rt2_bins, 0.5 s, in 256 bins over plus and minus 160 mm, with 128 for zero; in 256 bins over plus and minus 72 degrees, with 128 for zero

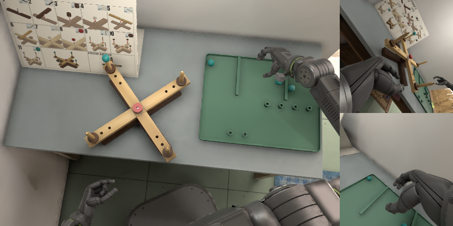R 437 -466 147, 9 33 -94, 96 -26 0, 45, tips 12 10 105, 20 68 105, 6 68 105, -8 34 56, -18 33 50. L 287 109 107, 1 -100 1, -91 0 41, 8, tips 12 -25 105, 13 -54 106, 6 -37 62, -8 -33 55, -18 -33 50. Base. Camera 186 -37 1130, 23 -10 -97, -40 -92 0

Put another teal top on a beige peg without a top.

0 106 82 72 128 128 122 112 128 128 128 128 128 128 128 128 128 128 128 128 128 128 128 128 128 128 128 128 128 230 128 128 128 128 128 128 128 128 128 128 128 128 128 128 128 128 128 128
